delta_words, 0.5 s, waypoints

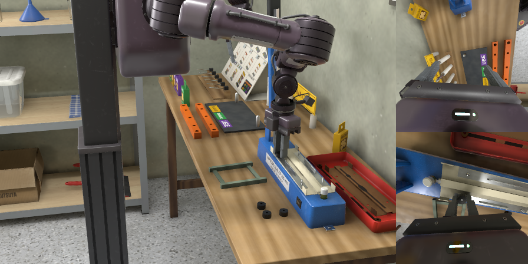R 235 644 1396, 0 100 0, 48 0 -88, 21. L 174 445 1745, 21 97 -7, -97 22 7, 110. Base. Camera 726, 0 38 92, 100 1 0

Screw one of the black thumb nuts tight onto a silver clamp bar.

R right 1 cw 68 close 21 L left 1 down 1 tipaway 0 B500500500
